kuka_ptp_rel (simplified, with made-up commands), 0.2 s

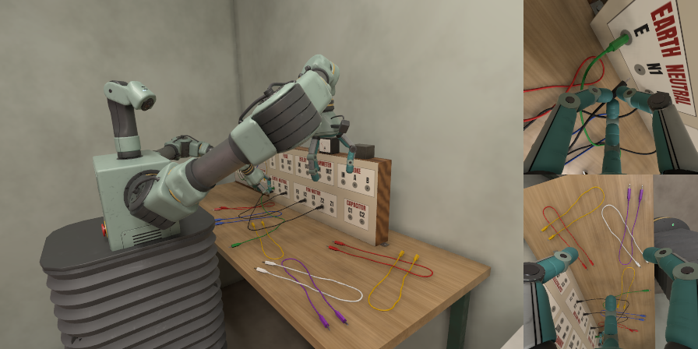R joints 138 51 -112 95 164 -131 -50, 449 -337 1151, 5 -5 -100, -74 67 -7, 95, tips 0 -56 146, 48 28 147, -47 28 147. L joints 99 49 -109 99 -137 66 46, 647 290 904, 60 0 -80, 80 2 60, 6, tips 0 17 147, 9 -1 142, -7 -1 142. Torso joints 301. Base. Camera -70 -883 1330, 49 84 -24, 85 -52 -6

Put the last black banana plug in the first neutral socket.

R: GRIP(95.1)
L: PTP_REL {A1 -0.11, A2 -0.05, A3 0.06, A4 -0.17, A5 0.08, A6 -0.23, A7 -0.17}
L: GRIP(0.0)
